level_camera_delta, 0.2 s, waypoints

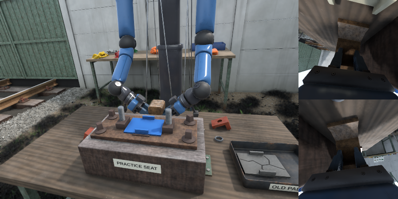R -13 403 728, 76 62 -20, 25 0 97, 37. L 36 404 714, -76 62 20, -25 0 -97, 36. Base. Camera 486, -3 40 92, 100 7 0

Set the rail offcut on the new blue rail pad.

R502501500499500500500 L498501502500499499500 B500500500
